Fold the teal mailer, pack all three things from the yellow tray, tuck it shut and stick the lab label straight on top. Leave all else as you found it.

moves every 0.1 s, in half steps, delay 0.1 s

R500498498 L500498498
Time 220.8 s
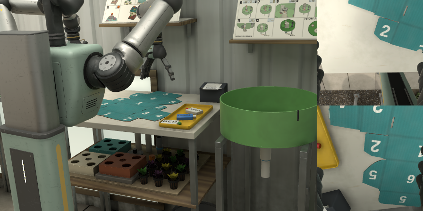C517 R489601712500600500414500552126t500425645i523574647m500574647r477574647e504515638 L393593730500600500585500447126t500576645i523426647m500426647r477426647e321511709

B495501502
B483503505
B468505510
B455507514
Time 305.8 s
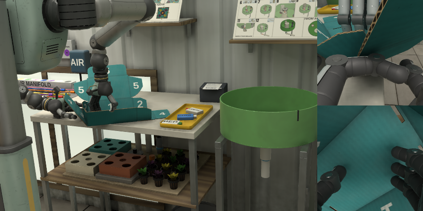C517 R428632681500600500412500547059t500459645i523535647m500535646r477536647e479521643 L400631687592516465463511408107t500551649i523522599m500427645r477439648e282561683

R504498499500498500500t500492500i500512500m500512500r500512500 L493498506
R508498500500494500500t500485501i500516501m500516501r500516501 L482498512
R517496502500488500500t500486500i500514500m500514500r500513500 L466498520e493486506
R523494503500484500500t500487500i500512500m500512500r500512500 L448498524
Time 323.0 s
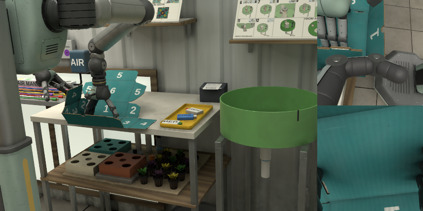C517 R425636679499600501410499544126t500425645i523574646m500574647r477573647e478524644 L388604672569566471461500408126t500597632i523522599m500416641r477432650e266532684

L524474490500500498500m500503502
Rt500508503 L536492486m500506504
Rr500497500 L538506485e535514527
L534516486500500502500m500503502
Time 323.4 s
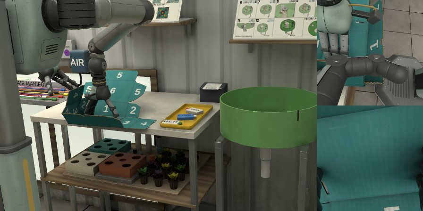C517 R425636679499600501410499544126t500425645i523574646m500574647r477574647e478524644 L393601670570566471461500408126t500597632i523522599m500419644r477432650e269533686

L528522487501500504500m500501500
L524524488501500504500m500499499
Rt500508504 L521524491501500504500m500498499
Rr500498502 L519524492501500506500
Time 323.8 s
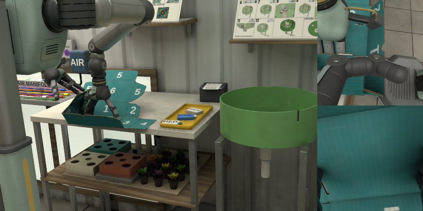C517 R425636679499600501410499544126t500424645i523574646m500574647r477573646e477524644 L399605668568567471461500408126t500597632i523522599m500421644r477431649e276537691

L513524493501500506500
Ri500495502 L507524494501500506500
Rr500498501 L501520498
L500512498
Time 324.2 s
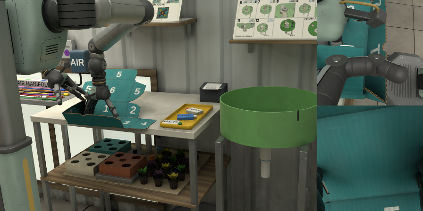C517 R425636679499600501410499544126t500425645i523574647m500574647r477574647e477524644 L401610667566570473461500408126t500597632i523522599m500419644r477430649e280540693

Rt500508503 L500508500499500502500
hold
Rr500498500
Rt500508502
hold
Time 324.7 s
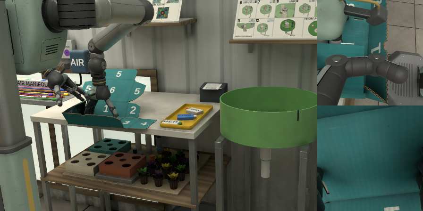C517 R425636679500600501410499544126t500425645i523574647m500574647r477574647e477524644 L401610667566571473461501408126t500597632i523522599m500419644r477430649e281541693

L496504501
L492504502
Rr500499501 L484504504496500499500
L477502507
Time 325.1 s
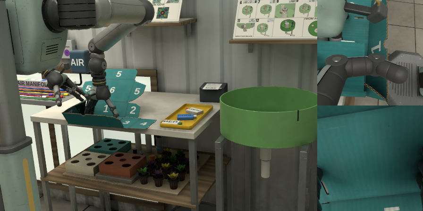C517 R425636679499600501410499544126t500424644i523574646m500574646r477574646e477524644 L400611667566571473461501408126t500597632i523522599m500419644r477430649e280540693

Ri500494502 L469502509497500497500
L467502510495502495500
Rt500508504m500497502 L466502512494502491500
Ri500494503 L464502514495500487500
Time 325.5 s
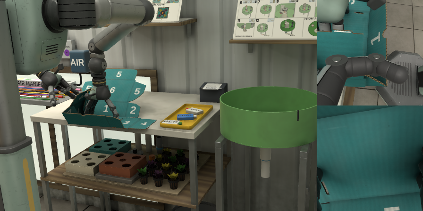C517 R425636679499600501410499544126t500424644i523574646m500574646r477574647e477524644 L393611670568568471461500408126t500597632i523522599m500419644r477430649e274538689

L458512514494500481500
L457524516495500477500
Ri500494502 L465536518495502470500m500501500
L480544519495502468500
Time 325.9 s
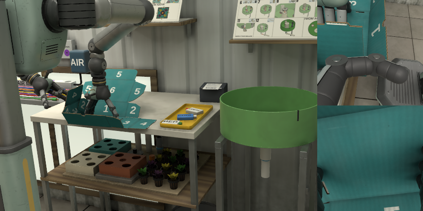C517 R425636679499600501410499544126t500425645i523574647m500574647r477574647e477524644 L384615674579553468461503408126t500597632i523522599m500419644r477432650e264536681

Rm500497501 L493548522492500473500
L503548524491500478500
L510544526490500482500m500500501
Rt500508503 L516538525491500488500e537538518
